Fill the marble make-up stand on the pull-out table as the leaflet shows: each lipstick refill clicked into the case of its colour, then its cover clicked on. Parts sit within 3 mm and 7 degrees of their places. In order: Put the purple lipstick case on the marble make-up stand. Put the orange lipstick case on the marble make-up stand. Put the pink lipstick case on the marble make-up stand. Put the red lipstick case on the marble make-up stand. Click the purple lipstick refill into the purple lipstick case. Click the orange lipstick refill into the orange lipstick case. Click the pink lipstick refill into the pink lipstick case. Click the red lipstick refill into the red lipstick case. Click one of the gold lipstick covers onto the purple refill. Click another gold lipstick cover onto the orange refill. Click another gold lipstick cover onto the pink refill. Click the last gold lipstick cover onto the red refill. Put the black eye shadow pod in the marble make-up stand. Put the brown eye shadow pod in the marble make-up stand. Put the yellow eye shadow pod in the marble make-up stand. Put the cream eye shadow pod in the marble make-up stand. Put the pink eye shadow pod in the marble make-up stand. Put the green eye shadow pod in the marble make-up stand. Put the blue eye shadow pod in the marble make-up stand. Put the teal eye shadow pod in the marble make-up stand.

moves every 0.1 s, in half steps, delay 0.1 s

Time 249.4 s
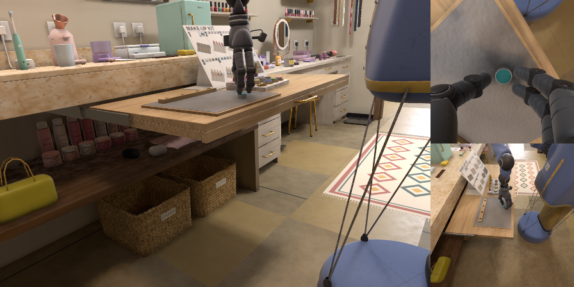C518 R519534488501600497516497401034t500471677i515528678m485527679e547406586

hold
hold
hold
hold
Rt500505500i500495500m500494499
hold
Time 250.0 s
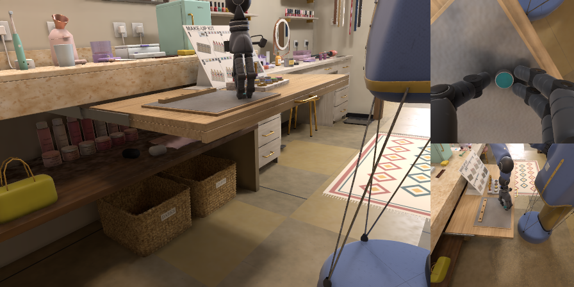C518 R519536488501600497516497401034t500471677i515528678m485527679e547407586

Rt500505500m500494500
Rt500505500i500495500m500495500
Rt500505500i500495500m500495500
Rt500500499i500495500m500500499
Rt500502499i500499499m500498499
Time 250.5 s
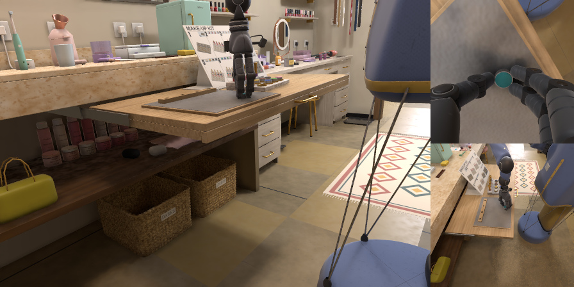C518 R519536488501600497516497401022t500477677i515521678m485521679e547407586

Rt500506497i500497498m500495498
Rt500509497i500497498m500494498
Rt500508498i500496499
hold
hold
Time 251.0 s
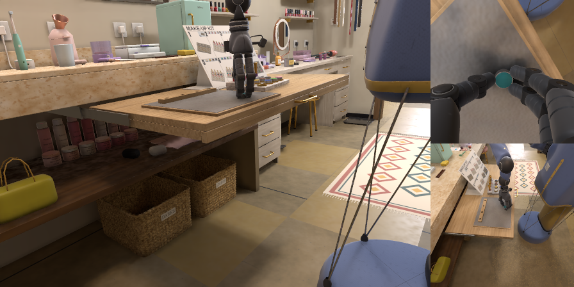C518 R519536488501600497516497401020t500478676i515521678m485521678e547407586

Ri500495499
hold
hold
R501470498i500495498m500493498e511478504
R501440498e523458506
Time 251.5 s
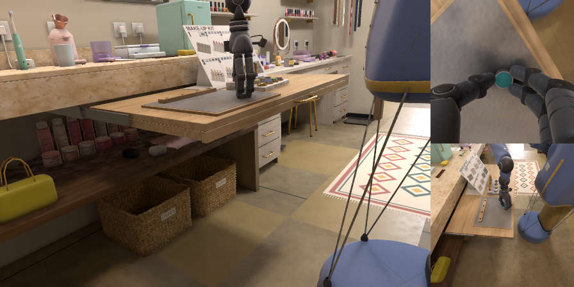C518 R519534488501600497516497401020t500478676i515521678m485521678e547405586

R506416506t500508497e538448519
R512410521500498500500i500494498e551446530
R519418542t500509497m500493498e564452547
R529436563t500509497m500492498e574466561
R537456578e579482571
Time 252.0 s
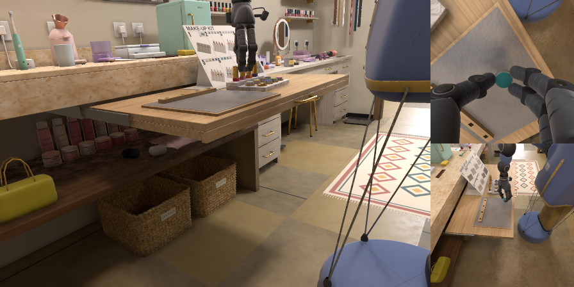C518 R524512500500600497517497402010t500484675i515517677m485516677e563392596

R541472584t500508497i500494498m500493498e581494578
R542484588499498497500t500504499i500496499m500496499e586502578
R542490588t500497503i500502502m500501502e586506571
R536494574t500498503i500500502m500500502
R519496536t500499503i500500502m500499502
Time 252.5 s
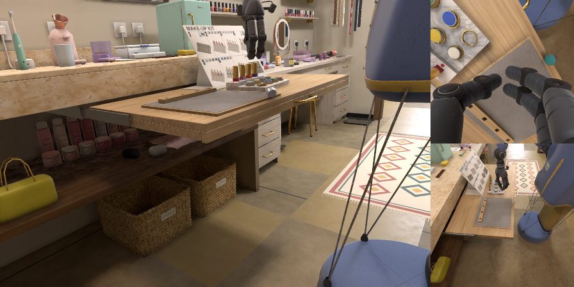C518 R534509521500600495518495402006t500486676i515515677m485513677e585392616

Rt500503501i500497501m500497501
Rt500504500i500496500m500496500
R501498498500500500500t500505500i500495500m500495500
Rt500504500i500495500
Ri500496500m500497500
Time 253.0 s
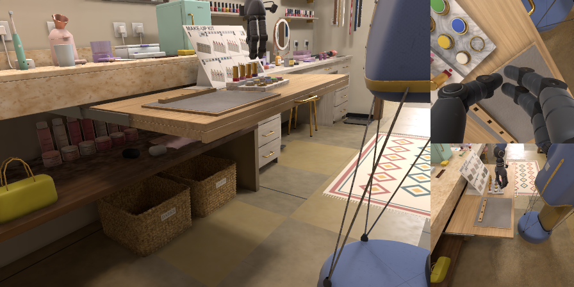C518 R535509523501600495518495402000t500491676i515509678m485508678e587392617

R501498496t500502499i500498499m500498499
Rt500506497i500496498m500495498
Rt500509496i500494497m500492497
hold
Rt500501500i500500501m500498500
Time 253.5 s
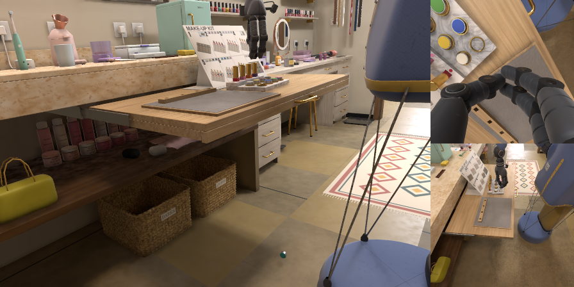C518 R534509523501600495518495402000t500494675i515506677m485505677e587392617

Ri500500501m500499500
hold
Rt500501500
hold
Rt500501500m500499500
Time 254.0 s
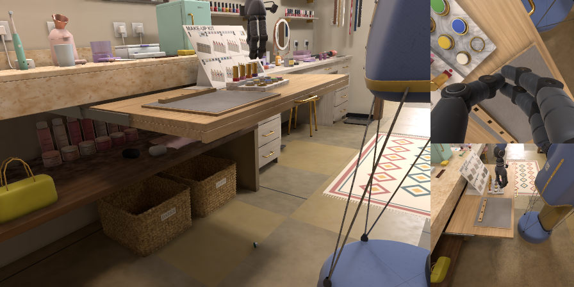C518 R534509523501600495518495402000t500493676i515507678m485506678e587392617

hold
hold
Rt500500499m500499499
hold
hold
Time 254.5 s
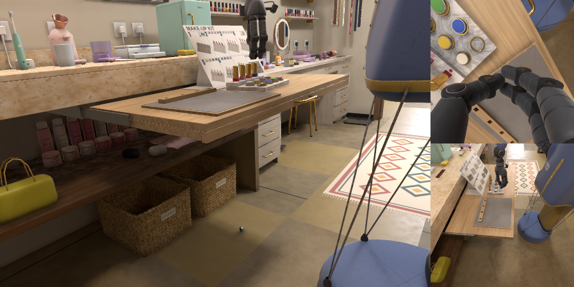C518 R534509523501600495518495402000t500492676i515507678m485506678e587392617

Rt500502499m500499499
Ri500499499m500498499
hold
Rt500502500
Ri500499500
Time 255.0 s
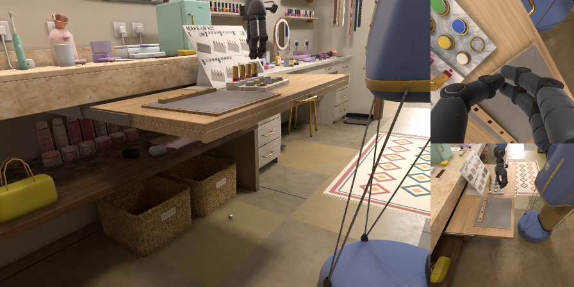C518 R534509523501600495518495402000t500493676i515507677m485506678e587392617

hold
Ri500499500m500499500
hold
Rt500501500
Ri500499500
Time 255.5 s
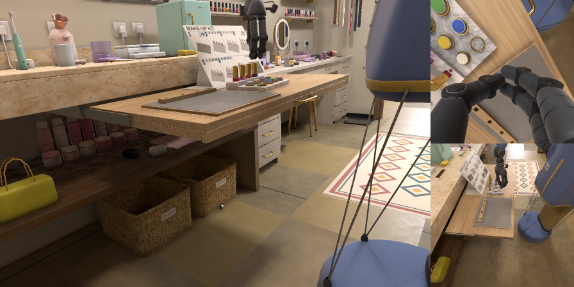C518 R534509523501600495518495402000t500493676i515507678m485506678e587392617

hold
Rt500500499i500500499m500499500
Ri500500499
hold
Rt500502499i500499500m500498499
Ri500498500
hold
R499496478494496498500t500496501i500504501m500504500
R495494452488490498500t500479502i500517501m500521501
R492492430480486495500t500470502i500534501m500528501
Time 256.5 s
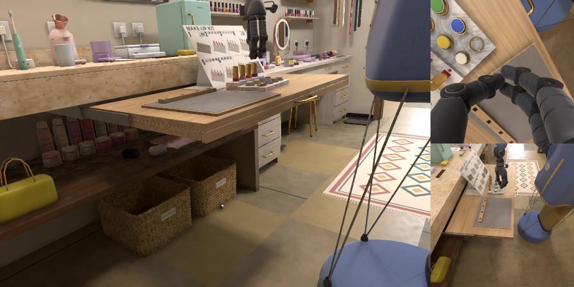C518 R534508518502600491522491403001t500487677i515511678m485511678e585393616

R492492419475484494500t500468500i500529500m500532500e480532504
R489492414473482493500t500477498i500524499m500524499
R491490415473480493500t500487499
R489490414472480490500
R491492415472482488500i500503500e461548495
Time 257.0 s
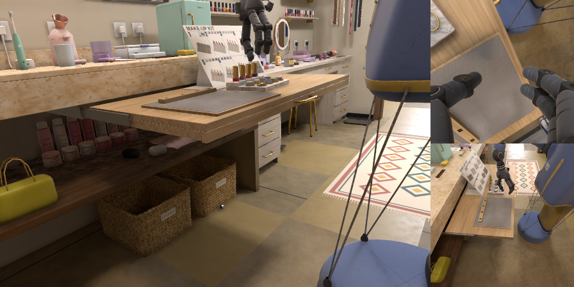C518 R532506495513594470536467413069t500453677i515544678m485544678e576402614

R491494415472482488500e459548490
R489492414472480488500e455550485
R488494416473480487500e449554481
R489494414474482485500e446554473
R489494414475482485500
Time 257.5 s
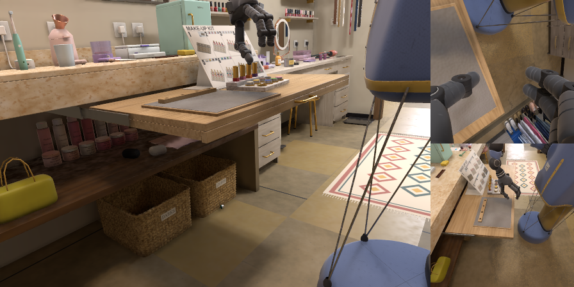C518 R530504474530584454544445429070t500453677i515545678m485545678e561414607

R490494416477484486500
R492494430481488487500
R494496449486492491500
R497496472493494496500
R502498488
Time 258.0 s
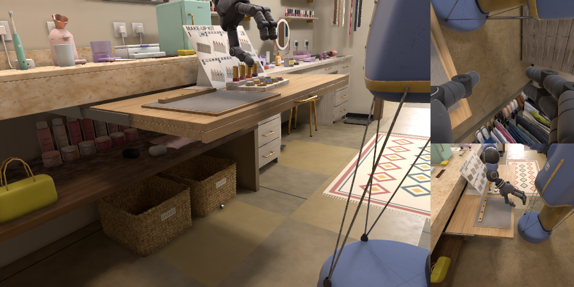C518 R528503456545571446545430445070t500453677i515545678m485545678e550424598

hold
hold
hold
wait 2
R499498496
hold
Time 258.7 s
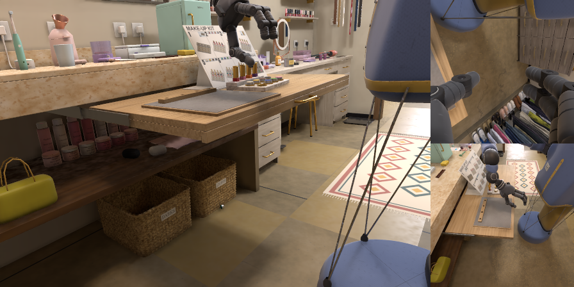C518 R528503456545571446545429445070t500453677i515545678m485545678e549424598

hold
hold
B499502499
B495506494
B490511488
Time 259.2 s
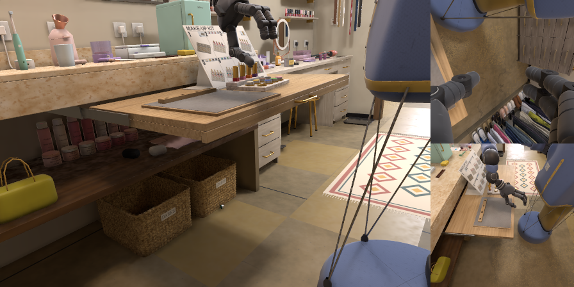C518 R528503455545571445544429445070t500453677i515545678m485545678e551424597

B486517483
B482523478
B479528472
B475532467
B471537463
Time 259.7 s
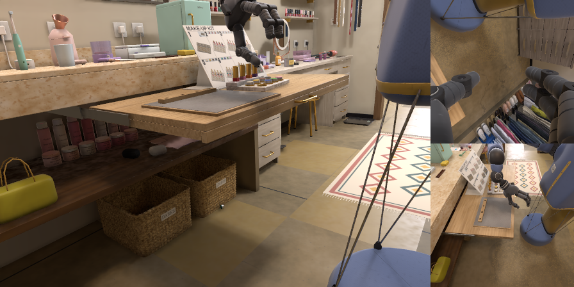C518 R532503449540571442539429441070t500453677i515545678m485545678e568424589

B468542459
B465545455
B463548451
B461552448
B459555446
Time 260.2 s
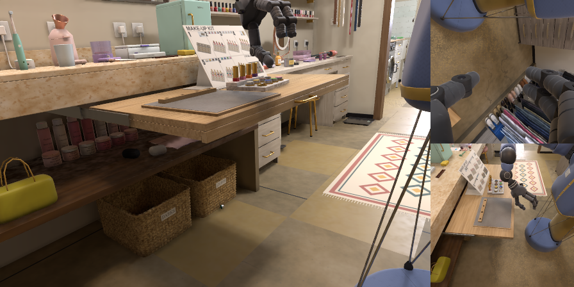C518 R538503438529571436529429435070t500453677i515545678m485545678e597424569

B458556445
B458557444
B457557443
B457557443
B458557444
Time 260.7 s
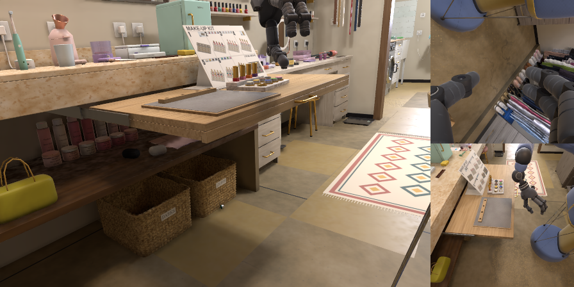C518 R542503423514571431514429431070t500453677i515545678m485545678e629424538

B458556445
B459554447
B462551449
B464548452
B465545455
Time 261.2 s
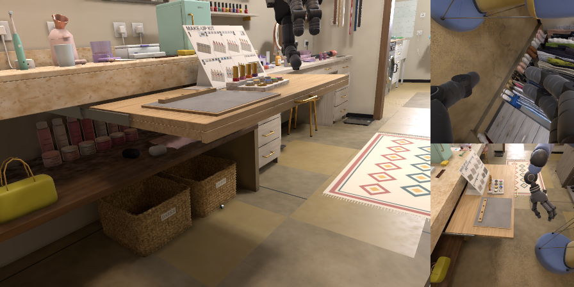C518 R543503407499571429499429429070t500453677i515545678m485545678e651424504

B468541459
B472537463
B475533467
B478528472
B482523478
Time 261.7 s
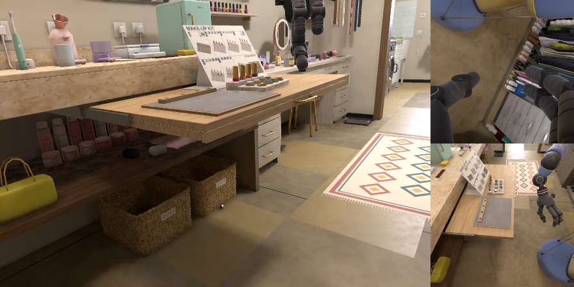C518 R542503397490571430490429430070t500453677i515545678m485545678e662424479

B487517483
B491511488
B495506494
hold
hold
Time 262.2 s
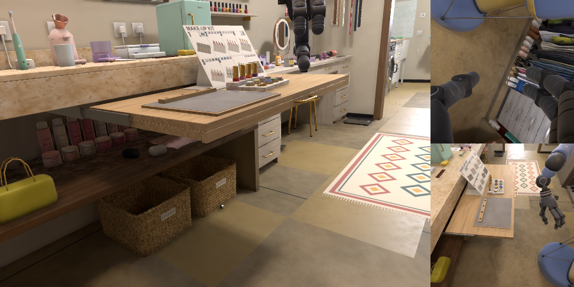C518 R542503395488571430488429430070t500453677i515545678m485545678e665424471

R503498499501500498500
R521500507508500490500
R542502519513500479500
R554504522518498472500
R557506526518498470500
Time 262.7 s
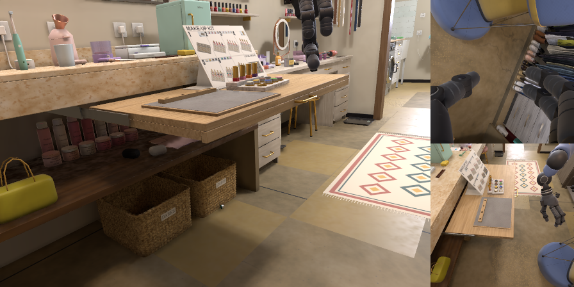C518 R550504399497577437479437425070t500453677i515545678m485545678e664415469

R556504527519498468500e472418471
R558504528521498469500
R557504526521498469500
R557506526522498467500
R557506526520496467500
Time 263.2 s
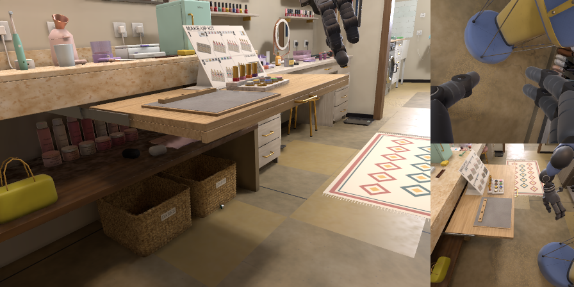C518 R566506408520585451465460415070t500453677i515545678m485545678e656396461

R555506525519496468500e442432459
R555506525521498469500e435414442
R557506526522498467500e428416438
R557506526522498467500e426430439
R556506527521498469500e419432433
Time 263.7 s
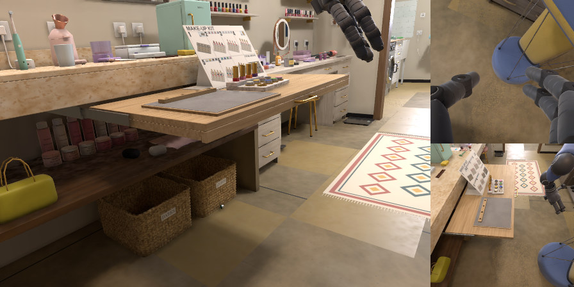C518 R582508416544583467459486410070t500453677i515545678m485545678e641377448

R558506528521498469500e418446436
R557506526520498471500e417456438
R549506523517498476500e424462438
R537502517513498481500e441478455
R519500506508498490500e467494480
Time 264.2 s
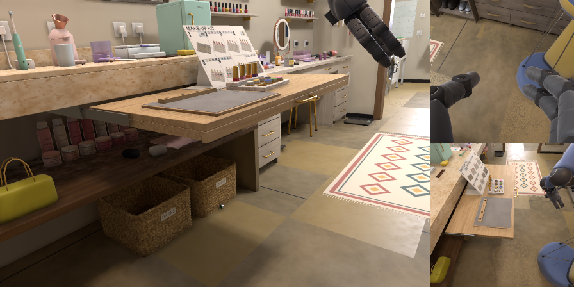C518 R597510424564575480459511409070t500453677i515545678m485545678e623365433

R506500502
hold
hold
hold
hold
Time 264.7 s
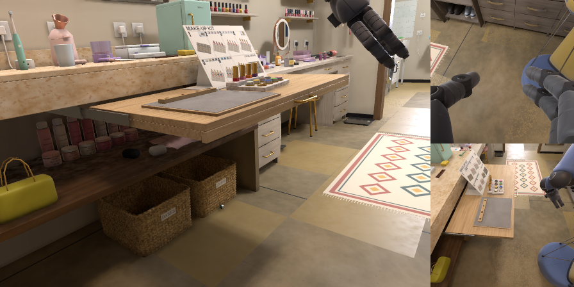C518 R597510424564574481460512409070t500453677i515545678m485545678e622365432

R499498496
hold
hold
hold
R506526506504504508500
R516558516507506517500
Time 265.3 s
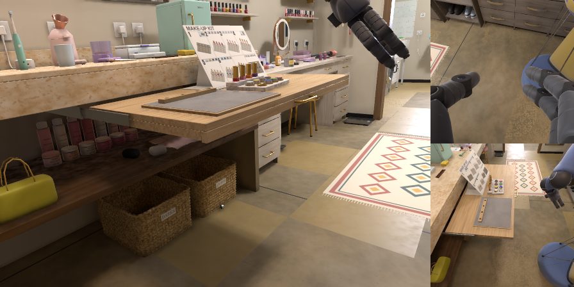C518 R597511424564575481460512409070t500453677i515545678m485545678e624366434

R525582525511508525500
R528592530514510528500e595552568
R528596530515512530500e599556563
R526596528517512531500e600560559
R526596528519512532500e600564555
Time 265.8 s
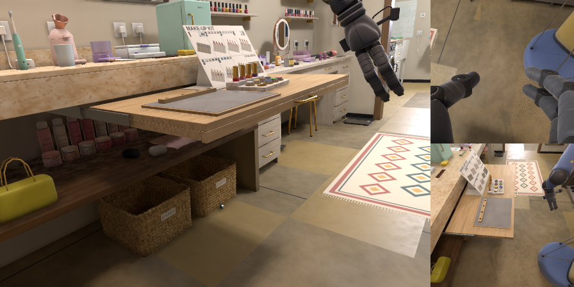C518 R604536432543589485449510415070t500453677i515545678m485545678e648381452

R528598529521512532500e601568551
R528598529521512532500e600572547
R528600529521512532500e600580542
R528598529521512532500e595586537
R531598527523512531500e598592533
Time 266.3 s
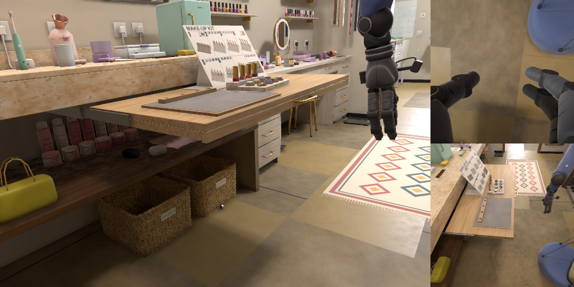C518 R610564441515599498437508423070t500453677i515545678m485545678e672402464

R531598527524512529500e598602529
R528600529524512529500e604612523
R528600529526510530500e607620515
R529600527526510528500e612626506
R531602527526512528500e620636494
